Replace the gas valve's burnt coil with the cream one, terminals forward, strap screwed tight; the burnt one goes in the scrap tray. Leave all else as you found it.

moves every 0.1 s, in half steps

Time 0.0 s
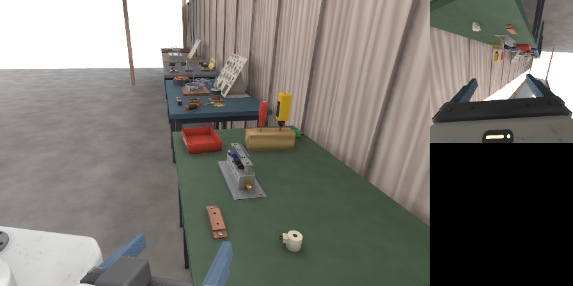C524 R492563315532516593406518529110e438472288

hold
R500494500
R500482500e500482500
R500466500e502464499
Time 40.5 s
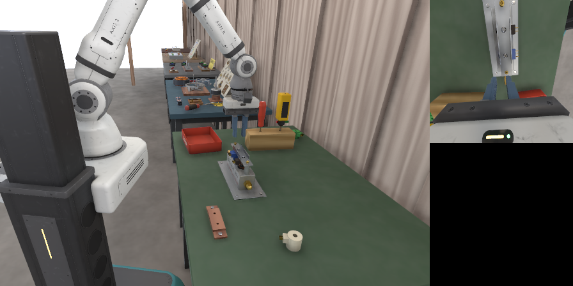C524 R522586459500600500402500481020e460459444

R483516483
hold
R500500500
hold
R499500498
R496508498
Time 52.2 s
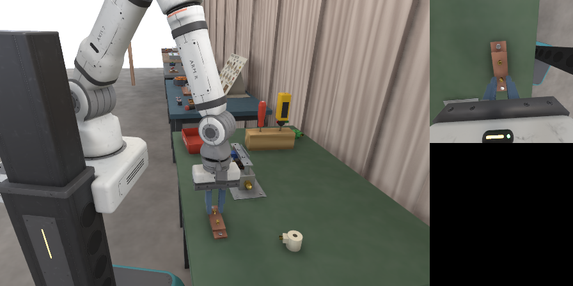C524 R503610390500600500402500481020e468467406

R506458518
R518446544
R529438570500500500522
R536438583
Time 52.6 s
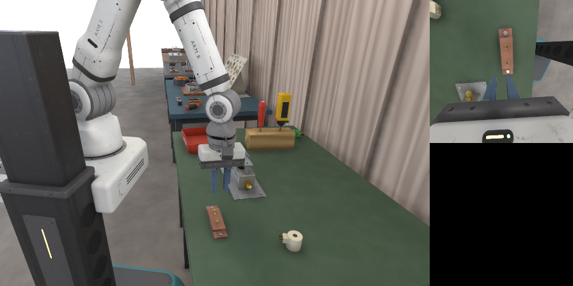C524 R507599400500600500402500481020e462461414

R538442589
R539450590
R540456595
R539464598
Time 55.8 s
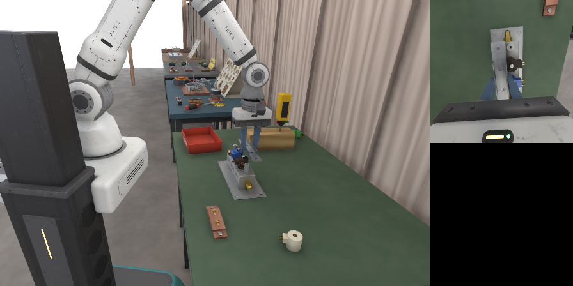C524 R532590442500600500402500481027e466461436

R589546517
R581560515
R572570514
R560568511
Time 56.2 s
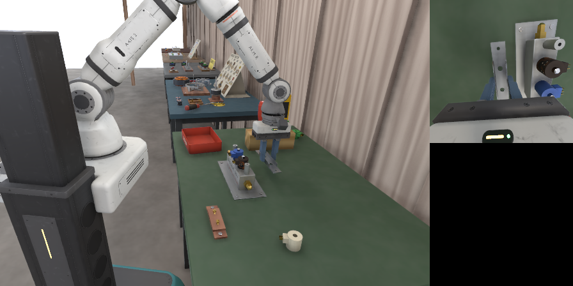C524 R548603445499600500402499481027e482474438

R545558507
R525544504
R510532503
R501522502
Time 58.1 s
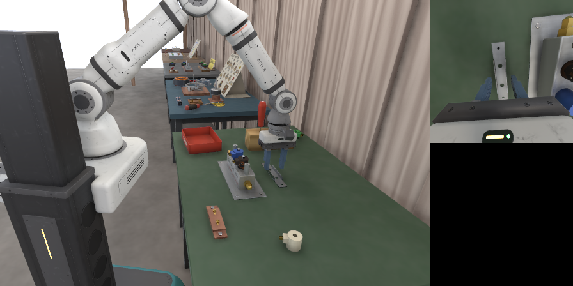C524 R552608446501600500402501481042e488480439

R481446494507526490496
R469448488511542485500
R464452484516552481500
R458458484520558480500
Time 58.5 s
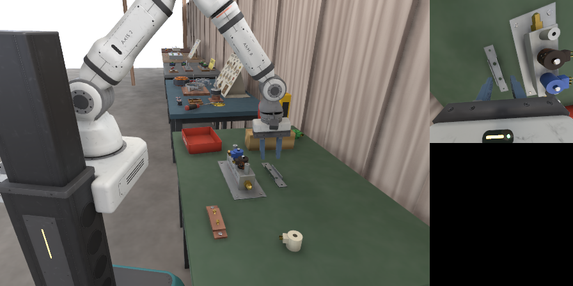C524 R547597444511599506401511508038e477469436

R459462485522558479500
R459468485526558481500
R461472487527554483500
R466480488523544488500
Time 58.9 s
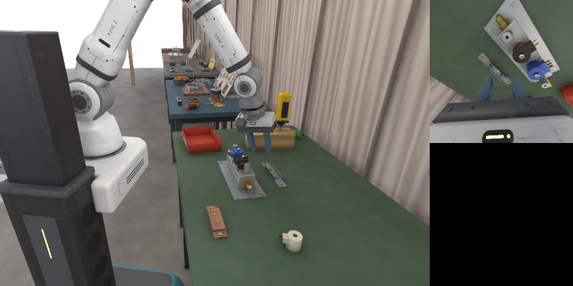C524 R539590440529595515415518549038e464460432

R476486491520534490500
R481492494518528491500
R482492493517528493500
R480492493518528494500
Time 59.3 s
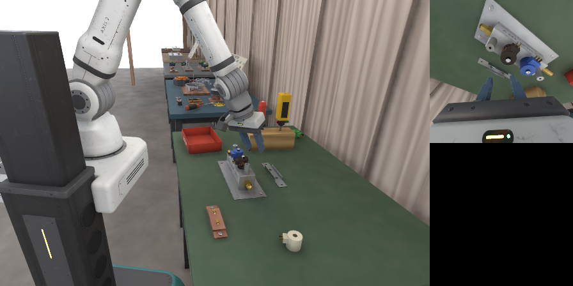C524 R534588438538590519429515569038e459457430

R480494493520526493500
R481496491520526493500
R481498491520526493500
R480502493522528493500
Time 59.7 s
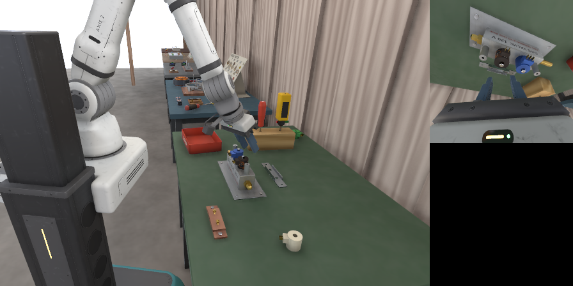C524 R529587436546586523444508582038e456456428

R480506490522528493500
R487506492515518497500
R495502496506508498500
hold
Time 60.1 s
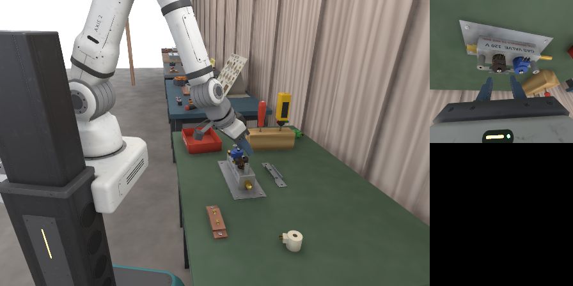C524 R526588435551582526455500589038e456456426

hold
R498508497
R498518494
R498530494
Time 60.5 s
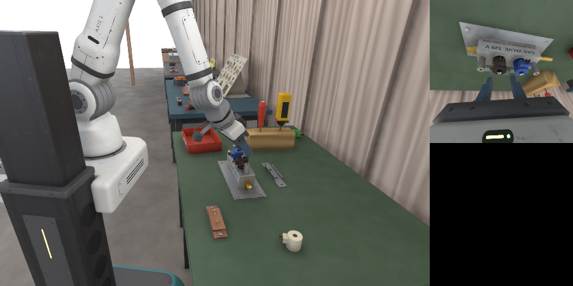C524 R526589434552582526456500590038e457456425

R500536497
R500534500
R502526499500502500462
R500514500
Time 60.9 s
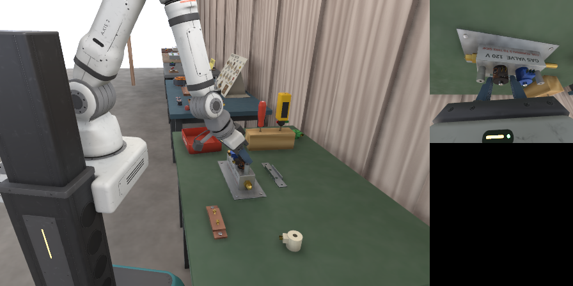C524 R526596434552582525456500590038e464460424

R500508500500500500500
hold
hold
hold
hold
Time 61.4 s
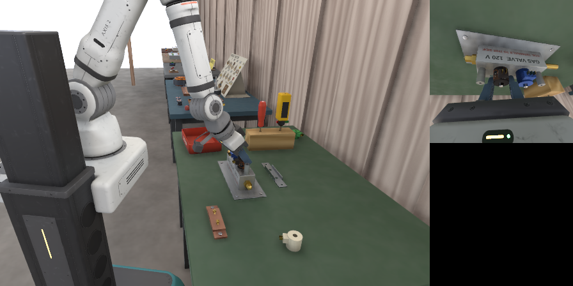C524 R526597434552582525456500590031e464461424

R500488500
R500470500
R498442501
R496424505500498500500
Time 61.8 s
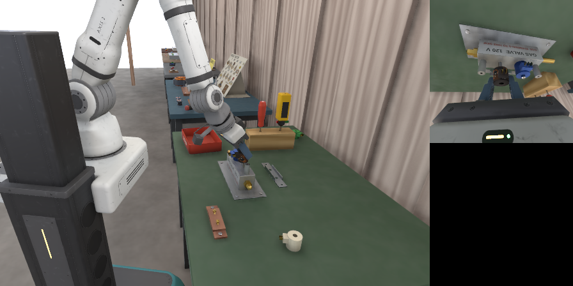C524 R526589434552582525456500590031e458457425

R488430524498490504500
R474450549496482505500
R464480576495470506500
R454502596495460506500
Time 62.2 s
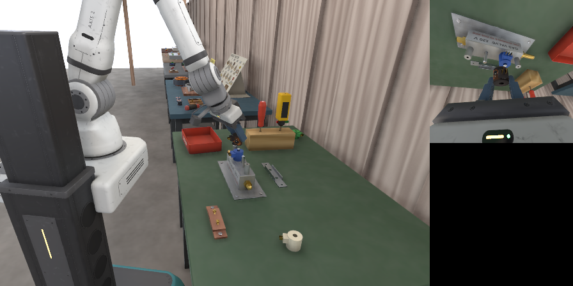C524 R521581445545584530443501582031e446451429

R448512608495456506500
R446514612496454505500
R446516612499454506500
R447516611501454504500
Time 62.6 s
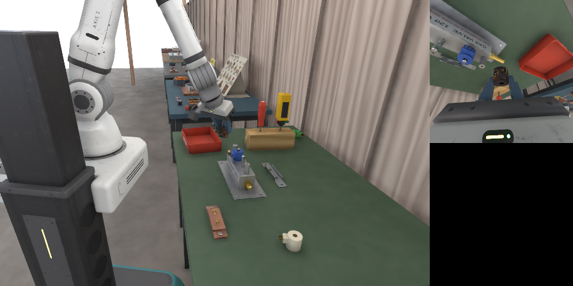C524 R510583467530587540420500560031e445451436

R447514611504454502500
R447512611506454501500
R447512611507454500500
R447512611507454500500
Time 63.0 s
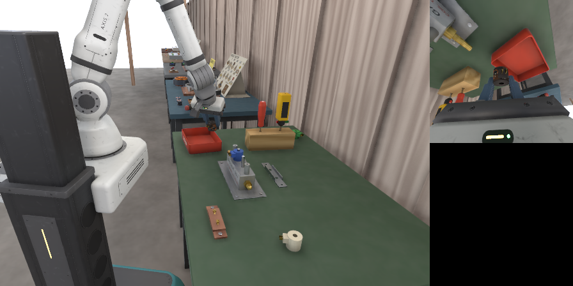C524 R499586490516585550405499532031e448453444

R450516604509458498500
R454526593510462497500
R470548567509472496500
R484570542506484498500
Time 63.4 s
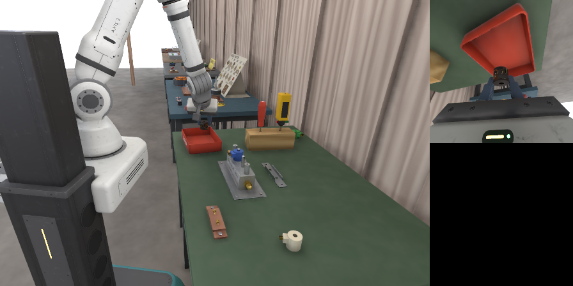C524 R491593506505582556400500509031e454457454

R494586519504492499500
R499588506
R500566500
R502538499
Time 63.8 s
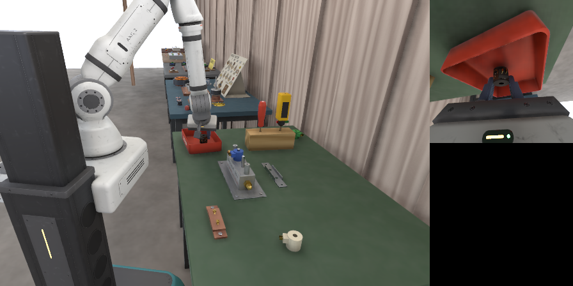C524 R490609508503582557400500506031e469469463

R500514500
hold
hold
R500500500
hold
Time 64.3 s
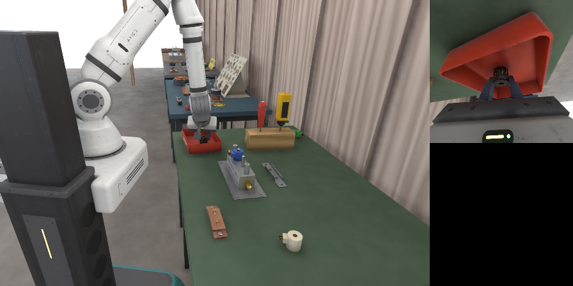C524 R490609508504582558400500506031e470470464

hold
hold
R500500500500500500515
hold
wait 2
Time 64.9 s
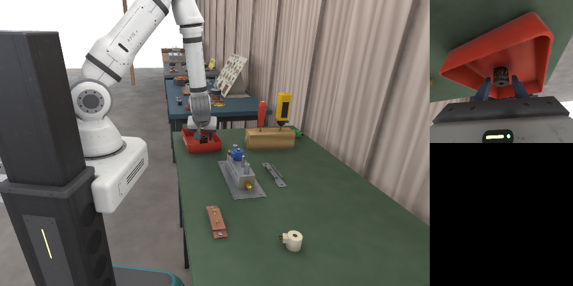C524 R490609508503582558400500506046e470470464

hold
R500494500
R500484500
R499466498
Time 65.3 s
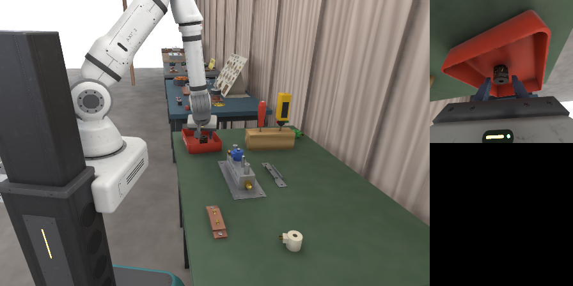C524 R490607508503582557400500506046e469469463

R500450497500502500500
R506444481498506501500
R515448459494510502506
R528456430492518503500
